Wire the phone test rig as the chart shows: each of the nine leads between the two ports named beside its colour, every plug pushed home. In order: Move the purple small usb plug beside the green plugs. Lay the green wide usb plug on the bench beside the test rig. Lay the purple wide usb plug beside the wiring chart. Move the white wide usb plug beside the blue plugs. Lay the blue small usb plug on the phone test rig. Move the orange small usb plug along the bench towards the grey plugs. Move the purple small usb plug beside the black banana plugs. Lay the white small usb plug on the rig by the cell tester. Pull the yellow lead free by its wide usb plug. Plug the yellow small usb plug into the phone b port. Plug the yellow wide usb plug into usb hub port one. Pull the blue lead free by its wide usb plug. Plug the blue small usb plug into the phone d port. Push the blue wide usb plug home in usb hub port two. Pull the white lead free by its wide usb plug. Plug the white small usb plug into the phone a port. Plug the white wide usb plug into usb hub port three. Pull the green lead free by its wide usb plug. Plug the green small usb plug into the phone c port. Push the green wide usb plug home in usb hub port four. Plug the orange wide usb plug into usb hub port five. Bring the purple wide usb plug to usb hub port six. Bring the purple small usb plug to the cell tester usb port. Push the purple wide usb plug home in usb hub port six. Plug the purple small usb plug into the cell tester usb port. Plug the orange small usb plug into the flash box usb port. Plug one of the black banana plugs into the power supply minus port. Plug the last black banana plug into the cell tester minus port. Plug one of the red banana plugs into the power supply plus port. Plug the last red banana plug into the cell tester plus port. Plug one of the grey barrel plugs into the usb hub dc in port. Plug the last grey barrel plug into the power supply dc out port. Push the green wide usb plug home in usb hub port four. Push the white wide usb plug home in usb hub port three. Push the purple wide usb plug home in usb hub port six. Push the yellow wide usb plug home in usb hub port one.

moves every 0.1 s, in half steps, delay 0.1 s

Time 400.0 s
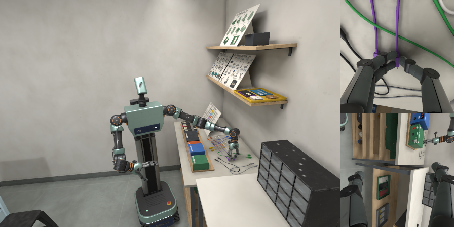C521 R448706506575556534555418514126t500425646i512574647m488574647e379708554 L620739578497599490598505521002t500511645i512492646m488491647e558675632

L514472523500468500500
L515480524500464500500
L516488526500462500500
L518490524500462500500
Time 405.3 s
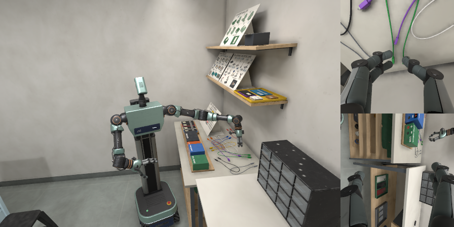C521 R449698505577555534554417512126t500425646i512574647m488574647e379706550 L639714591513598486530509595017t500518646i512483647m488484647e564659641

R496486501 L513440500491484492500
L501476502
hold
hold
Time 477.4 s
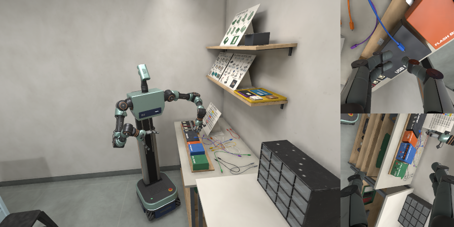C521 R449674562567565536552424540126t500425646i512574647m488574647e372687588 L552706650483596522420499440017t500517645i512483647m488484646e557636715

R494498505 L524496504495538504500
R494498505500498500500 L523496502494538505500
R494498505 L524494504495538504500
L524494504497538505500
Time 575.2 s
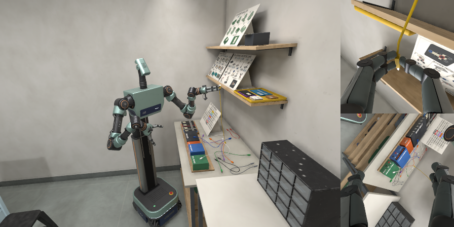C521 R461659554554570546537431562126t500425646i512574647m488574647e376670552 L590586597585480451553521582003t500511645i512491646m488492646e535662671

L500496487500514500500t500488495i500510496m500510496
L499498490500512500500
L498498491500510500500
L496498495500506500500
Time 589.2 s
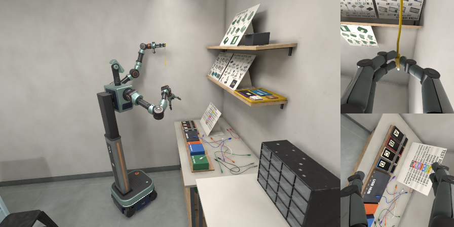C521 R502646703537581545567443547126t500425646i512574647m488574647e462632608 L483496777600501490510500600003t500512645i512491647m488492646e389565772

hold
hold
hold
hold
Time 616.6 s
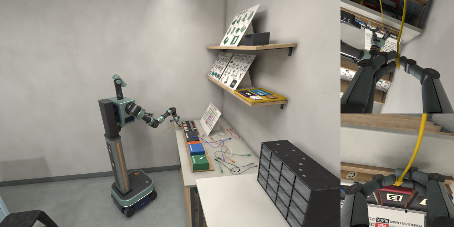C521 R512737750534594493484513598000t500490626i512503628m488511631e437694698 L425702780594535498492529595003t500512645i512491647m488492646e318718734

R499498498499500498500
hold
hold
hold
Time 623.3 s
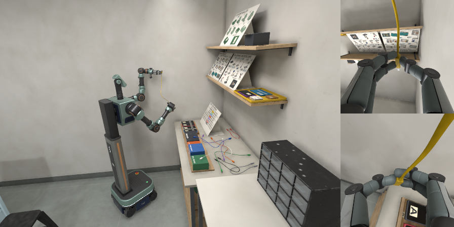C521 R487689778496551586587461528000t500490626i512503628m488511631e439702684 L468568777598514486515491598002t500512645i512492647m488492646e396637776

R486468502523514525500 L537428495495496494500
R489468499523512525500 L535426495495496491500
R490468498523512528500 L531424497495494491500
R491468495523512528500 L524422501494494492500
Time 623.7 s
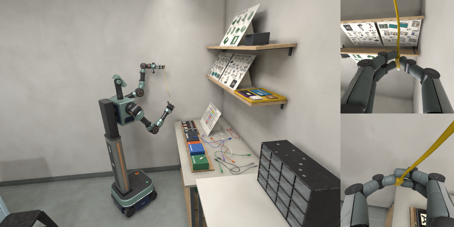C521 R485682779497535593596474513000t500490626i512503628m488511631e437705680 L477552776599509488513493599002t500512645i512492647m488492646e395621775

R491470492523512528500 L518418503492494491500
R494472489522512526500 L508418506491492489500
R495476488520512525500 L501422507493492488500
R498482491513508515500 L497450505495494491500
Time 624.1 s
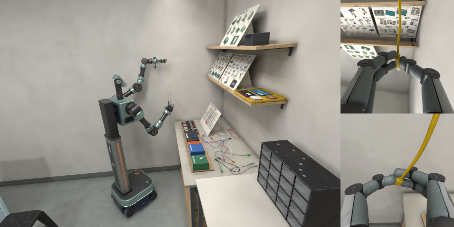C521 R484676778500520598600493502000t500490626i512503628m488511631e434708676 L482536777600503492508498600002t500512645i512492647m488492646e391605772

R497492497505502506500
Lt500484492i500513494m500512494
L498498501t500483492i500514494m500514494
R499500498 L496496498t500482491i500515493m500514493
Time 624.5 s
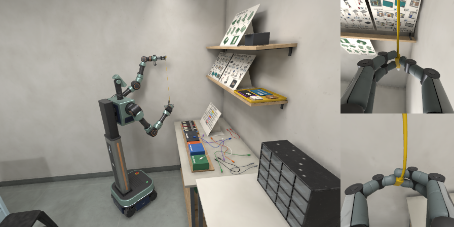C521 R484674777502514599600501498000t500491626i512503628m488511632e433709675 L482530778600500495505500600002t500512645i512492647m488492646e388600771

hold
hold
hold
Rt500508497
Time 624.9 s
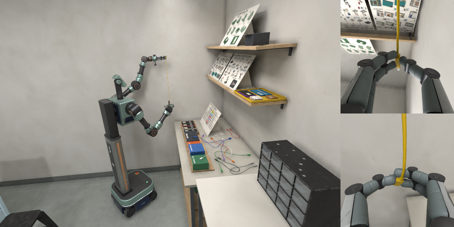C521 R484674777501514599600500498000t500491626i512503628m488512632e433709674 L482529778600500495505500600002t500512645i512492647m488492646e388600771

Rt500505499i500500499m500491495
Rt500497501i500508501m500499497
Rt500490503i500513502m500507499
Rt500488503i500513501m500508499
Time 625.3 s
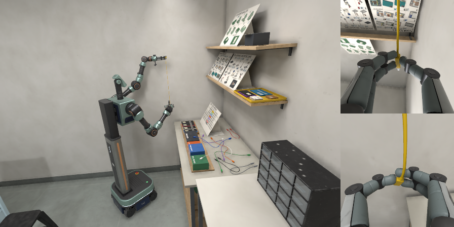C521 R484674777501514599600500498004t500489627i512507629m488513631e433709674 L482529778600500495505500600002t500512645i512492647m488492646e388600771

Rt500489503i500514501m500508500 Lt500483492i500514494m500513494
Rt500495501i500508501m500504500 Lt500487495i500510496m500510496
Rt500499500i500503501m500501500 Lt500487494i500510495
hold
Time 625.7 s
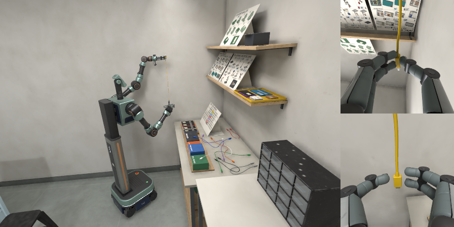C521 R484674777501514599600500498026t500478630i512521630m488521630e433709674 L482529778600499495505500600003t500512645i512492647m488492647e388600771

Rt500501500 Li500511495
hold
R497498497
hold
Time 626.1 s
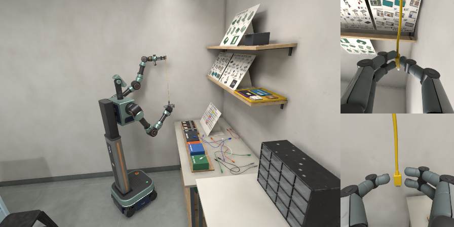C521 R484674777501514599600500498025t500479630i512520631m488520630e433709674 L482529778600499495505500600003t500512645i512491647m488492647e388600771

R496498493
R497498484
R497498469
R496498454
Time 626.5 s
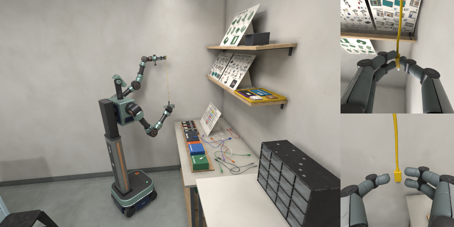C521 R484674775502514599600500498025t500479630i512520631m488520630e433709672 L482529778600499495505500600003t500512645i512491647m488492647e388600771

R496498446
R496498446502500499500
R496498446
R496498449
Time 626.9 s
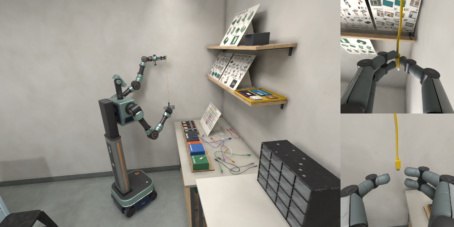C521 R483674763502514599600500498025t500479630i512520631m488520630e436711660 L482529778600499494506500600003t500512645i512491647m488492647e388600771

R495500463
R496498485
hold
hold
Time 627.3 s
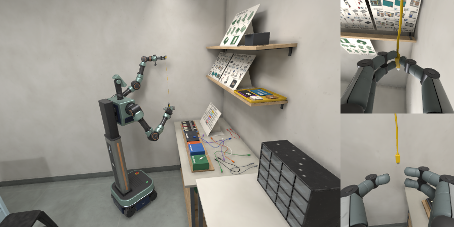C521 R483674757502513599600500498025t500479630i512520631m488520630e439710648 L483529778600500495505500600003t500512645i512491647m488492647e388600771

hold
hold
hold
hold
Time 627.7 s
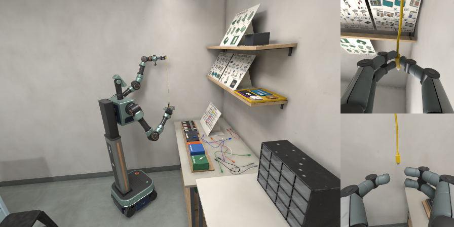C521 R483674757502513599600500498025t500479630i512520631m488520630e439710649 L482529778600500495505500600003t500512645i512491647m488492647e388600771

hold
hold
R503494531501494502500
R504488561503486500500
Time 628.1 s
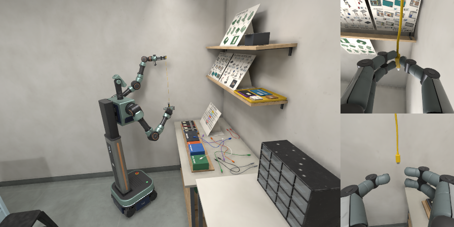C521 R483674758501513599600500499025t500479630i512520631m488520630e439710649 L482529778600500495505500600003t500512645i512491647m488492647e388600771

R502486574503484500500
R502490568503486500500
R498496551
R495498538
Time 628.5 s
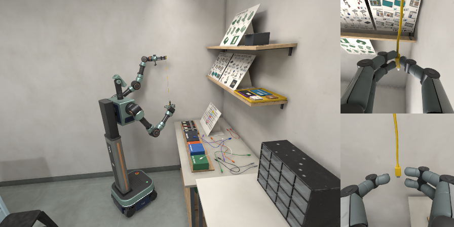C521 R485672773491511599600501509025t500479630i512520631m488520630e440708667 L483529779600500495505500600003t500512645i512491647m488492647e388600771

R493500532
R494500531
R495502519
hold
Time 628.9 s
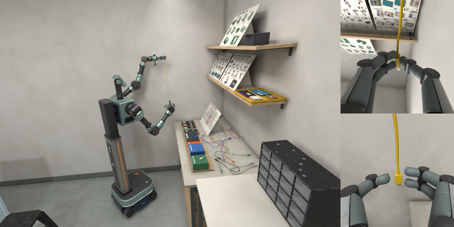C521 R484673779491511599600501509025t500479630i512520631m488520630e438706675 L482529778600499495505500600003t500512645i512491647m488492647e388600771

hold
hold
hold
hold
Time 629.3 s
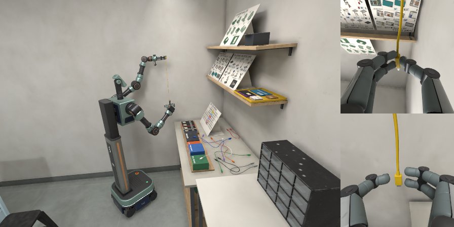C521 R484673780491511599600501509025t500479630i512520631m488520630e437706676 L482529778600500495505500600003t500512645i512491647m488492647e388600771

hold
R498496504506504498500
R499492506512508498500
hold
R497496500503502500500
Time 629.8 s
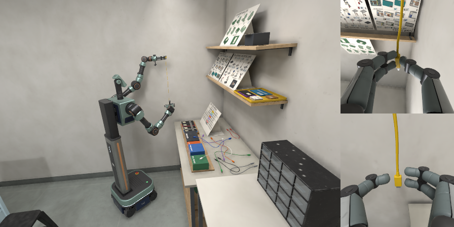C521 R484672781494507600600500506025t500479630i512520631m488520630e436707676 L483529778600500495505500600003t500512645i512491647m488492647e388600771

hold
hold
hold
R497498500500502500500t500505500i500495500m500495500
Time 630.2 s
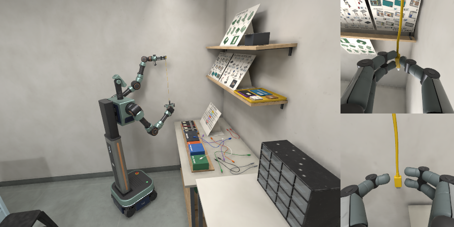C521 R484672781495506600600500505025t500479630i512520631m488520630e435708676 L482529778600499495505500600003t500512645i512491647m488492647e388600771

hold
R497498500i500495500m500495500
Rt500503500i500495500m500495500
Rt500503500i500495500m500495500
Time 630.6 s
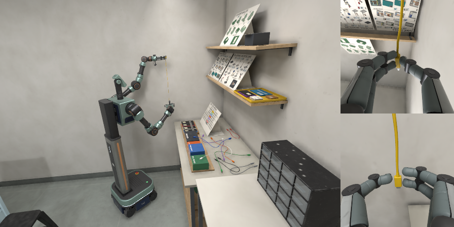C521 R484672781496506600600500504016t500483630i512516631m488516630e435708676 L482529778600499495505500600003t500512645i512491647m488492647e388600771

R497498500t500503500i500495500m500495500
Rt500504500i500495500m500495500
Rt500499500i500495500m500501500
Rt500501499i500498499m500498499
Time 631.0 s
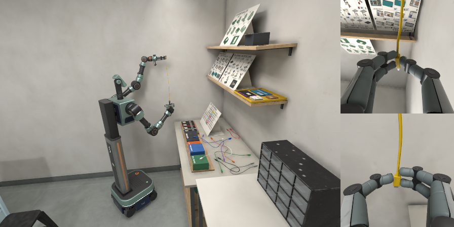C521 R484672781496506600600500504008t500486630i512511631m488511631e435708676 L482529778600500495505500600003t500512645i512491647m488492647e388600771

Rt500504497i500497498m500496498
Rt500508496i500495497m500493497
Rt500511493i500492495m500491495
Rt500512493i500491494m500490494
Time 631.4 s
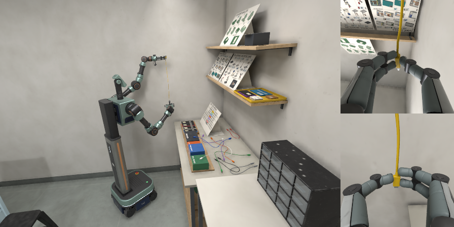C521 R484672781496506600600500504007t500486629i512509631m488511631e434708676 L482529778600499495505500600003t500512645i512491647m488492647e388600771

Rm500490495
Ri500491495
hold
hold
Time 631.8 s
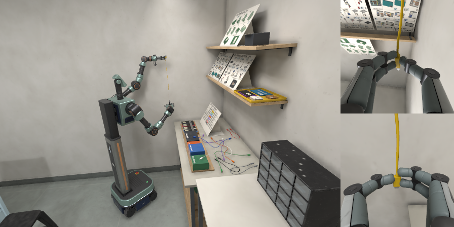C521 R484672781496506600600500504005t500487629i512509630m488511631e434708676 L482529778600500495505500600003t500512645i512491647m488492647e388600771

hold
R497512500493494488500 L479536484492506512500
R497524500484488477500 L462574470484510521500
R500532500477486472500 L451594473480508522500t500486494m500511495
R502534496477486472500 L445596484480506517500t500484492i500513494m500513494
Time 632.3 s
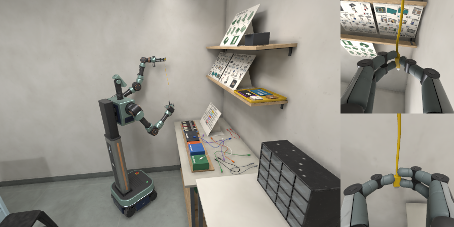C521 R484675781492512599599492509005t500487629i512509630m488511631e436707677 L479537775599506491509506599003t500512645i512491647m488492647e391606772

R502534493478486474500 L439596496479506509500t500482491i500514493m500514493
R502534490477484472500 L433598504480504504500i500515493m500515493
R502532490477484472500 L432592509480502498500t500482491
R505534488478484474500 L434594511482502494500
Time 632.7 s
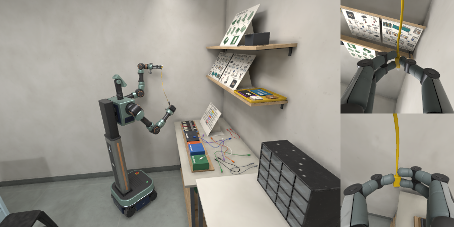C521 R485683780486530594594475522005t500487629i512509630m488511631e440704678 L467557774598512486511521597002t500511645i512492646m488492646e396628776

R507536486478482474500 L435594510484504490500
R509536482478482474500 L435596507486504486500
R510536481478482474500 L435596500489506483500
R511538478478482474500 L434596490489508481500
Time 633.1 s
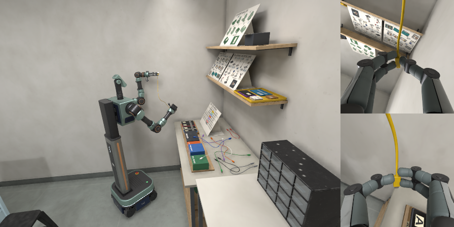C521 R486691777482547586585463538005t500487629i512509630m488511631e444701680 L454577776599502484514532594002t500511645i512492646m488492646e394654777

R511536478478482474500 L437592480490512482500
R511536475478482474500 L436594470490514482500
R511534475478482477500 L438590463490518485500
R512536474477480475500 L442592455488522486500
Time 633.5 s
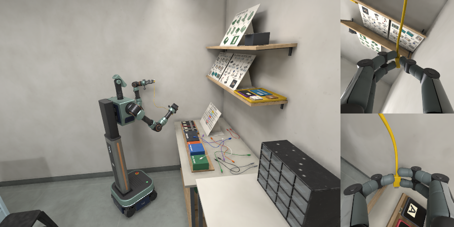C521 R489700772481563575570455555005t500487629i512509630m488511631e446699681 L441597772597488478525536590002t500511645i512492646m488492646e383682774

R514534476478480477500 L449586454487526487500
R512536474478478477500 L453588453481528490500
R514534473478478477500 L460584458476530494500
R512532474478478477500 L469576466475530495500
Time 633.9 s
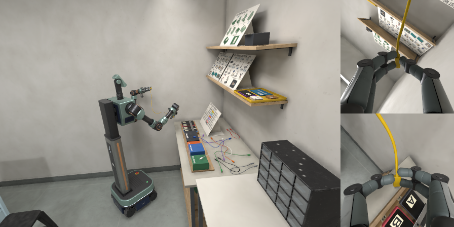C521 R492709766483577561553455572005t500487629i512508630m488511631e447697683 L430615763590476464543542580002t500511645i512492646m488492646e364704763

R512532474478478477500 L476570478472528497500
R514532476478478477500 L481566487469526500500t500484492i500513494m500513494
R514528476478478480500 L486564493467524501500t500487494i500511495m500510495
R514526476478478480500 L490562498467522501500
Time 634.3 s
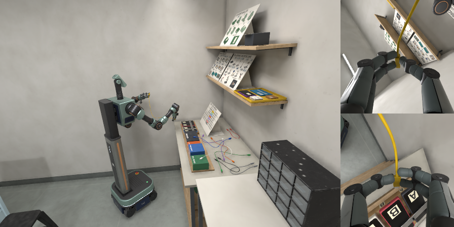C521 R495716761488588546533460586005t500487629i512508630m488511631e447696686 L425631758581466453558556560002t500511645i512492646m488492646e345715751

R512524477478478480500 L493562504467520501500
R511522478478476480500 L494564508467518501500
R512520480478476480500 L493566511466516503500
R512518480478476480500 L493566514466514503500
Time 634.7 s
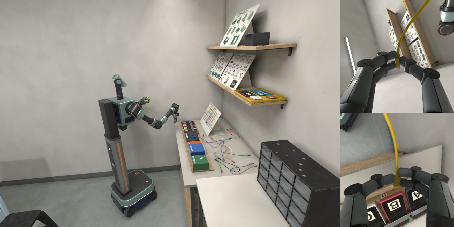C521 R498722756495595530512471595005t500487629i512508630m488511631e446695689 L423644758575455451564568535003t500512645i512492646m488492646e333718742

R510514481478476480500 L492568515464512501500
R512514483479478481500 L490570516464512501500
R512524490484484484500 L488572517463510499500
R513536494490490491500 L487574519463508499500
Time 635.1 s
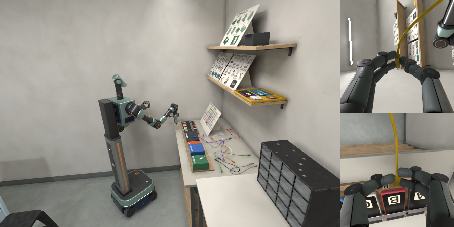C521 R502726751505599514492486599005t500487629i512508630m488511631e443694692 L421658762571443458566575510003t500512645i512492646m488492646e325718735

R515544496 L486574517462506498500
R516546497 L486574517463504497500
R509530498 L491546510477502498500
R502510499 L495514504
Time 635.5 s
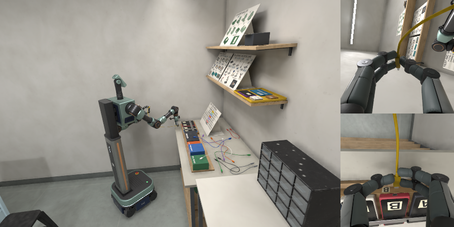C521 R505735751508599510487491599005t500487629i512508630m488511631e443695692 L419674767568433472567573487003t500512645i512492646m488492646e320717729

hold
hold
hold
hold
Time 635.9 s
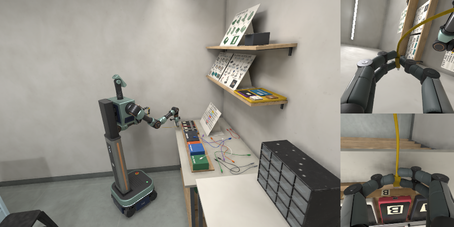C521 R505736751508599510487491599005t500487629i512508630m488511631e443695692 L418676767568432474567573484003t500512645i512492646m488492646e319717729

hold
hold
hold
hold
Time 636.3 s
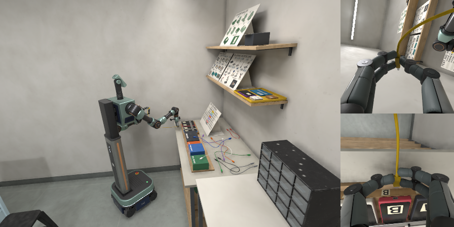C521 R505737751508599510488491599005t500487629i512509630m488511631e443695692 L418676767568432474567573484003t500512645i512492646m488492646e319717729

hold
hold
hold
hold
